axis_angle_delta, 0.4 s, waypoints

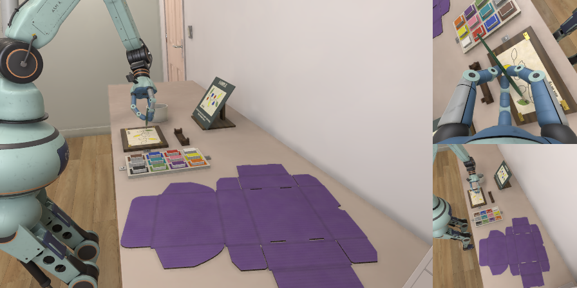R 345 51 90, 0 -65 -76, -48 67 -57, 10, tips 0 -13 146, 10 6 145, -12 7 147. Base. Camera 237 -1127 418, 28 89 -35, 96 -30 0

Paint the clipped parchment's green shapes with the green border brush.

position: 0.6 1.6 3.7; rotation: -0.99 0.15 0.01 1.5; gripper: 0.0; thumb: 0.0 0.1 -0.1; index: -0.4 -0.2 -0.2; middle: 0.2 0.1 -0.1
base: 0.0 0.0 0.0
